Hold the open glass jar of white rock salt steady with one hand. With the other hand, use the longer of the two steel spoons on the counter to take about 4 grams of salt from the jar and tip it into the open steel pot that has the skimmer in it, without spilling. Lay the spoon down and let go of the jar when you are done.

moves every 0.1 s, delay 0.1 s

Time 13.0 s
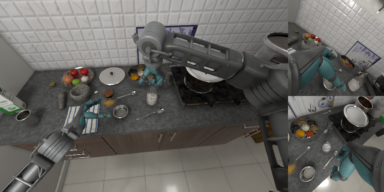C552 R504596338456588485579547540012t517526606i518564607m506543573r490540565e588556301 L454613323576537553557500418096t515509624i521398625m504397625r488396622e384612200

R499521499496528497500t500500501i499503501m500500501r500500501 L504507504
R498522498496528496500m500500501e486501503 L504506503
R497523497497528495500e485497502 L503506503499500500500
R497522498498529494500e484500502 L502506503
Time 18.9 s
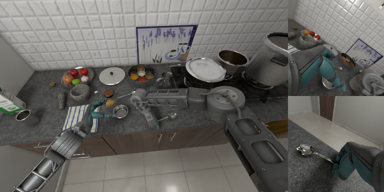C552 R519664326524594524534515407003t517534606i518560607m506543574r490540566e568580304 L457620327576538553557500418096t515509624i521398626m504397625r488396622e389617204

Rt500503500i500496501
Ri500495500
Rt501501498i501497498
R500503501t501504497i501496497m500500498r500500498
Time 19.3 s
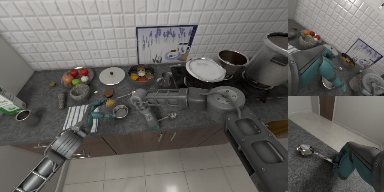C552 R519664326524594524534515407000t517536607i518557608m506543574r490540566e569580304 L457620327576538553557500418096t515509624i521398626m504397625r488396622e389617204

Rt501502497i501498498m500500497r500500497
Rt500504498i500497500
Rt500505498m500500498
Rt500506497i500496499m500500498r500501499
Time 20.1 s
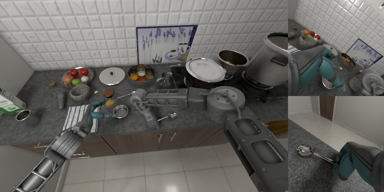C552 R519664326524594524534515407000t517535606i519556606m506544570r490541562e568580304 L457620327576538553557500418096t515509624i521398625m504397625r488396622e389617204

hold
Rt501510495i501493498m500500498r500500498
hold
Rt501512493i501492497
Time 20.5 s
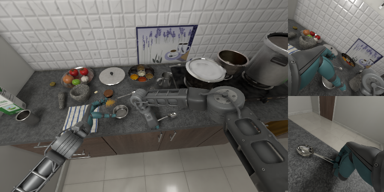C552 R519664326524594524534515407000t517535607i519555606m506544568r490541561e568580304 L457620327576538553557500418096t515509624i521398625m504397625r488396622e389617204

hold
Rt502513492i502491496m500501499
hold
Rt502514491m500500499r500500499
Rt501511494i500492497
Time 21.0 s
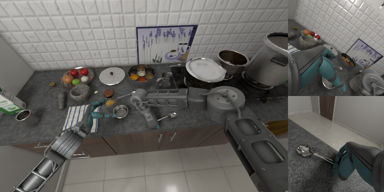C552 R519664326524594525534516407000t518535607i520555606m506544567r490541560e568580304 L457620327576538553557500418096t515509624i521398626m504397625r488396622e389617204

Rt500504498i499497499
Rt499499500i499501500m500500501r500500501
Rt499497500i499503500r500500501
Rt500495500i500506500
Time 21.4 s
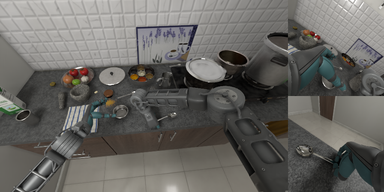C552 R519665326524594525534516407000t518535607i521554606m506544567r490541559e569580304 L457620327576538553557500418096t515509624i521398626m504397625r488396622e389617204

Rt500492500i499510501m500500503r500499503
Rt500496500i498511502m500500505r500499504
Rt500499500i497510503m500500505r500499505
Ri497508503
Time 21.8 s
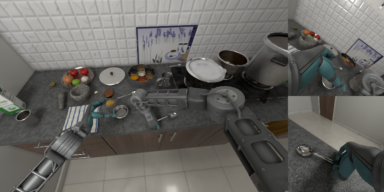C552 R519665327524594525534516407010t518528607i520561606m506544570r490540562e568580304 L457620327576538553557500418096t515509624i521398625m504397625r488396622e389617204

Ri497507503m500500502
Ri497506503
Ri497506503
hold
Ri497505503
hold
Rt500505500i499499503
Ri500497501
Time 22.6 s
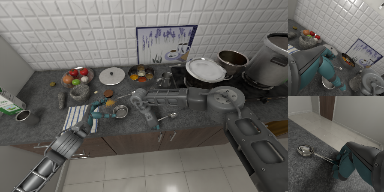C552 R519664327524594524534515407010t518529607i518565607m506544574r490540565e568580304 L457620327576538553557500418096t515509624i521398626m504397625r488396622e389617204

Ri500496501
Ri501496501
Ri500496501
Rt499501500i500496501
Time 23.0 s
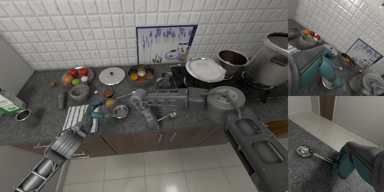C552 R519664326524594524534515407003t518534607i518561607m506544574r490540565e569580304 L457620327576538553557500418096t515509624i521398626m504397625r488396622e389617204

Rt500502500i500496501
Rt500503500i501496501
Ri500495500
Rt500499499i500499500
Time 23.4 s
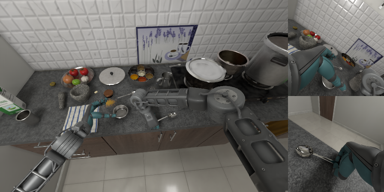C552 R519664326524594524534515407000t518536607i519557608m506544574r490540565e568580304 L457620327576538553557500418096t515509624i521398625m504397625r488396622e389617204

Rt501506495i501494496m500500499r500500499
Rt502514491i503488492m500500497r500500497
Rt503519488i504484489
Ri503485492m500500497r500500497
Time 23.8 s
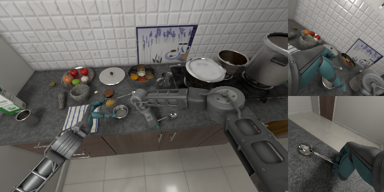C552 R519665326524594524534515407000t518536606i519553604m507544572r490540564e568580304 L457620327576538553557500418096t515509624i521398626m504397625r488396622e389617204

Rt502516490i502490496m500500497r500500497
Rt501513493i501492498m500500497
Rt501515491i502491496m500500497r500500497
Rt501517489i502489494m500500497r500501497
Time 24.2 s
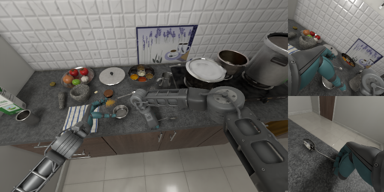C552 R519665326524594525534515407000t519539606i520551605m507544568r490540560e568580304 L457620327576538553557500418096t515509624i521398625m504397625r488396622e389617204

Rt502517488i502487492m500500497
Rt502519488i503486492m500500497r500501498
Rm500500497r500501498
Rt502519487m500501498
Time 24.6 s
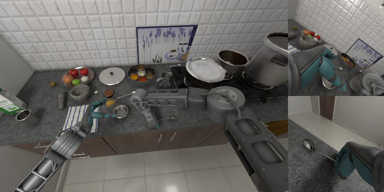C552 R519665326524594525534515407000t518539606i519551606m507544564r490541557e568580304 L457620327576538553557500418096t515509624i521398625m504397625r488396622e389617204

R500500500
R500497499r499501499
R500492499t502517488i503487492
R500487500t502513492i502491496m500501499r500501499
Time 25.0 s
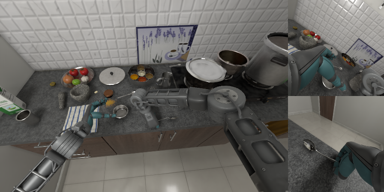C552 R519664326524594525534516407000t518539606i519552606m507545563r490543556e569580304 L457620327576538553557500418096t515509624i521398626m504397625r488396622e389617204

R500480501t501508494i501495498
R500472500
R499459501500501501500
R499447501500500502500i501494497
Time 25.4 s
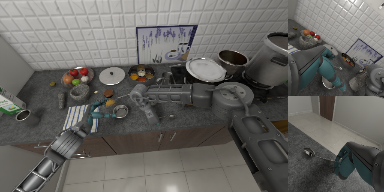C552 R519653326524594525534516407000t518539606i519552607m507546562r490543555e571576304 L457620327576538553557500418096t515509624i521398626m504397625r488396622e389617204

R498440503501499506500 L504502503
R498437505501498512500t501510494i501493496m500499501r500500501 L510505506
R498437508501497517500t502512493i502491495 L520509512
R498440511502496520500t502513492i502489494e530477492 L528513518e522514521
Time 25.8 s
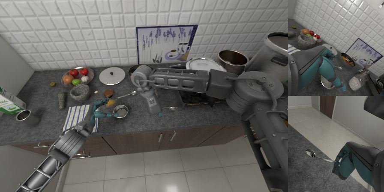C552 R518627328510596527533522408000t518539606i519552607m507545562r490543555e579564304 L460621329576538553557500418096t515509624i521398625m504397625r488396622e391619205

R497447513503496523500t502515490i503488492e529482492 L535517523e529517526
R496455514503496524500t502517489i503486491 L539519526e535519528
R497464515502496524500t503519487i504484489 L541521527e539518528
R497470515502496524500 L541520527e541514526
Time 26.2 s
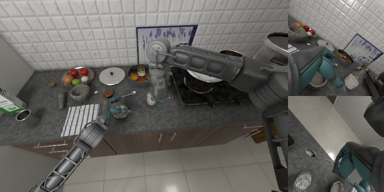C552 R515605334475592530529536411000t518539606i519552607m507545563r490543556e592557300 L475629339576538553557499418096t515509624i521398625m504397625r488396622e403626216

R497477516503496524500t503520486i504483488 L541520527e542511525
R496482516503495524500 L541519526e542509524
R497488516503495524500 L537517523e539506520
R497491516503496525500t502516489i503486491m500501499 L530514519
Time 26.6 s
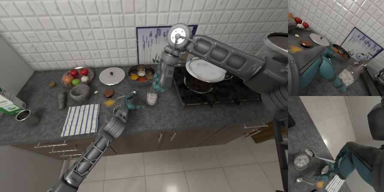C552 R512595341442576530519548414000t518540606i519552607m507545563r490543556e602559297 L493637351576538552557499418096t515509624i521398626m504397625r488396622e421631227

R497497515503496525500t502512492i502489494r500500499 L521510513
R497503515503496524500t501509494i501492496 L513507508
R498507513502496521500 L505503504
R498510510502497518500
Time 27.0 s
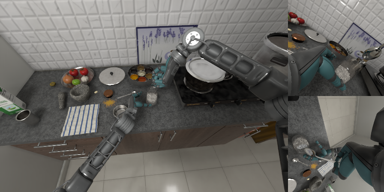C552 R510593347418549528505556417000t518539606i519552608m507546562r490543555e609567294 L501641356576538553557499418096t515509624i521398626m504397625r488396622e432632233

R499510507502498513500t502512493i502490495m500499501r500500501
R500508504501499508500t501510494i501492496
R501504502
hold
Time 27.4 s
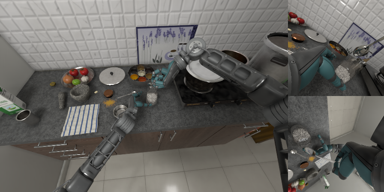C552 R509596350410534527497558418000t518539606i519552608m507545563r490543556e612573293 L501641356576538553557499418096t515509624i521398625m504397625r488396622e433632233

hold
hold
L502501502
L506502505
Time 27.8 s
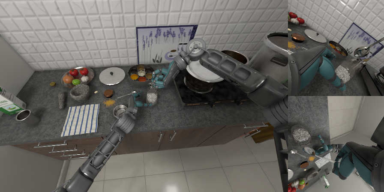C552 R509596350410534527497558418000t518539606i519552608m507545563r490543556e612574293 L501641356576538553557499418096t515509624i521398625m504397625r488396622e433632233

L511503509
L515505512
L517508514e519494512
L519509514e518491514
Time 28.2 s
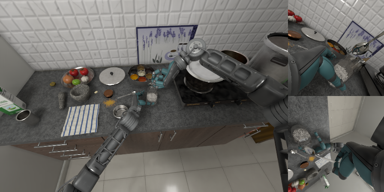C552 R509597350410534527497558418000t518539606i519552608m507545563r490543556e612574293 L507643361576537553557499418096t515509624i521398625m504397625r488396622e438631236

L517508512e515489514
L514506509e512490512
L510505507e508492509
L506503504e504494506
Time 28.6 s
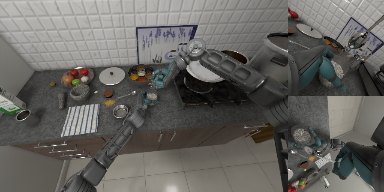C552 R509596350410534527497558418000t518539606i519552608m507545563r490543556e612574293 L513646365576537553557499418096t515509624i521398626m504397625r488396622e444627241

L502501502e501497503
Le500499500
hold
hold
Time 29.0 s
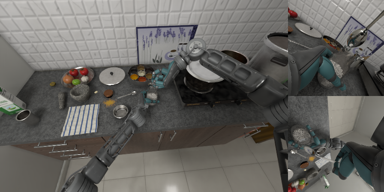C552 R509596350410534527497558418000t518539606i519552608m507545563r490543556e612574293 L514647366576538553557499418096t515509624i521398625m504397625r488396622e446625243

Lt500493501i500503500m500505500r500505500
Li500503500
Li500501500r500505500
Lt500497500i500493498m500505500r500505500
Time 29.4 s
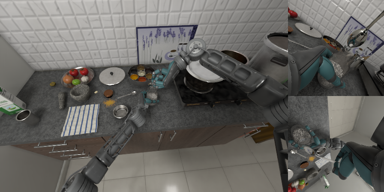C552 R509597350410534527497558418000t518539606i519552608m507545563r490543556e612574293 L514647366576538553557499418086t515503625i521404627m504401625r488401622e446625243

Lt500497500r500505500
Lm500505500r500505500
L500500500t500497500m500505500r500505500
Lt500497500m500505500r500505500
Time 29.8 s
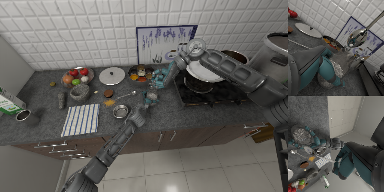C552 R509597350410534527497558418000t518539606i519552608m507545563r490543556e612574293 L514647366576538553557499418084t515500625i521396625m504406625r488406622e446625243

Lm500505500r500505500
Lt500502500m500505500r500505500
Lm500505500r500505500
Lm500505500r500505500
Lm500500499r500497500
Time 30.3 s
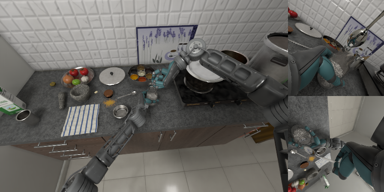C552 R509597350410534527497558418000t518539606i519552608m507545563r490543556e612574293 L514647366576538553557499418081t515500625i521396625m504412625r488412621e446625243

Lt500486501i500508502m500502499r500495500
Lt501471499i500516503m500506499r500496500
Lt502462497i499520504m500511499r500499500
Lt501467496m500514498r500505500
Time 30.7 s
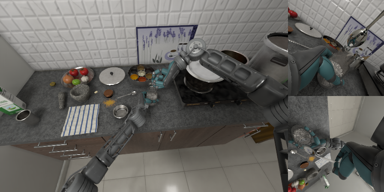C552 R509597350410534527497558418000t518539606i519552608m507545563r490543556e612574293 L514647366576538553557499418075t515497625i521402627m504413625r488410622e446625243

Lt501467496i500515502m500515498
Lr500505500
Lt502467496m500515498r500502500
hold
Li500511501r500501500
L501500500500501500500
hold
Lt501467496i500509501m500516497r500504500
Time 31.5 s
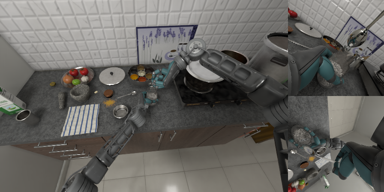C552 R509597350410534527497558418000t518539606i519552608m507545563r490543556e612574293 L515647366576537553557500418068t516494625i521409628m504413625r488412622e446625243

Rt502510494
R500500499501499499500
R500501498501497497500
R501504496501496495500 Lr500502500
R502507496501495494500
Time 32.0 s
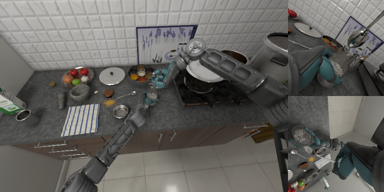C552 R509597350410535525500558419000t518539606i519552608m507545563r490543556e611573293 L515647366576537552557500418068t516494625i521409628m504413625r487412622e446625243

R501514498500497495500
R499521501498499498500
R499524503497501500500
R500524504497501500500
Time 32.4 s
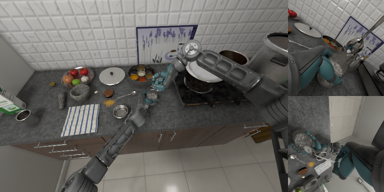C552 R510603349411541521507558419000t518539606i519552608m507545563r490543556e610574294 L515647366576537552557500418068t515494625i521409628m504413625r487412622e446625243

R500524505496501500500
R500523505494500501500
R500521505494500501500
R501518506495500500500
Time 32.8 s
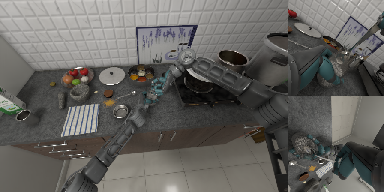C552 R510613350411542519506552415000t518539606i519552608m507545563r490543556e607578295 L515647366576537552557500418068t515494625i521409628m504413625r487412622e445625243

R501516505496500500500 Lt502465494i500513500m500514498r500505500
R500515505497500500500
R500514505502500500500
R501512503507500499500e503500499 Lt502464494i500512500m501517498
